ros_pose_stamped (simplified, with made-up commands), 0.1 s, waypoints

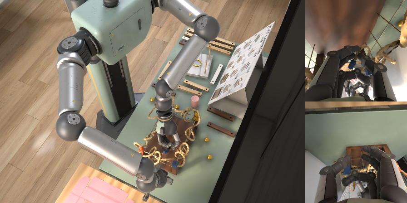R 579 -292 101, -14 41 -90, -95 -33 0, 26, tips 0 -23 145, 23 24 147, 0 21 147, -23 -21 97. L 514 -165 84, 42 -29 -86, 87 40 29, 4, tips 0 12 146, 23 -1 142, 0 -9 146, -23 22 97. Base. Camera 928 -590 1442, -40 34 -85, 72 69 -6
right_pose: {position: {x: 0.5791, y: -0.2919, z: 0.1007}, orientation: {x: -0.794, y: 0.565, z: 0.181, w: 0.131}}
right_gripper: {position: 0.0262}
right_thumb: {thumb_x: 0.0000, thumb_y: -0.0231, thumb_z: 0.1451}
right_index: {index_x: 0.0230, index_y: 0.0244, index_z: 0.1468}
right_middle: {middle_x: 0.0000, middle_y: 0.0209, middle_z: 0.1467}
right_ring: {ring_x: -0.0230, ring_y: -0.0214, ring_z: 0.0970}
left_pose: {position: {x: 0.5137, y: -0.1650, z: 0.0837}, orientation: {x: 0.545, y: 0.795, z: -0.001, w: 0.264}}
left_gripper: {position: 0.0036}
left_thumb: {thumb_x: 0.0000, thumb_y: 0.0118, thumb_z: 0.1456}
left_index: {index_x: 0.0230, index_y: -0.0007, index_z: 0.1418}
left_middle: {middle_x: 0.0000, middle_y: -0.0095, middle_z: 0.1464}
left_ring: {ring_x: -0.0230, ring_y: 0.0215, ring_z: 0.0973}
base: {forward: 0.0000, left: 0.0000, turn_left: 0.000}

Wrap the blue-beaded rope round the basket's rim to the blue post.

right_pose: {position: {x: 0.5784, y: -0.2905, z: 0.0995}, orientation: {x: -0.796, y: 0.566, z: 0.176, w: 0.127}}
right_gripper: {position: 0.0274}
right_thumb: {thumb_x: 0.0000, thumb_y: -0.0232, thumb_z: 0.1452}
right_index: {index_x: 0.0230, index_y: 0.0246, index_z: 0.1461}
right_middle: {middle_x: 0.0000, middle_y: 0.0206, middle_z: 0.1469}
right_ring: {ring_x: -0.0230, ring_y: -0.0215, ring_z: 0.0976}
left_pose: {position: {x: 0.5222, y: -0.1669, z: 0.0807}, orientation: {x: 0.586, y: 0.768, z: -0.008, w: 0.258}}
left_gripper: {position: 0.0000}
left_thumb: {thumb_x: 0.0000, thumb_y: 0.0093, thumb_z: 0.1444}
left_index: {index_x: 0.0230, index_y: -0.0006, index_z: 0.1419}
left_middle: {middle_x: 0.0000, middle_y: -0.0043, middle_z: 0.1444}
left_ring: {ring_x: -0.0230, ring_y: 0.0216, ring_z: 0.0983}
base: {forward: -0.0002, left: 0.0002, turn_left: 0.001}
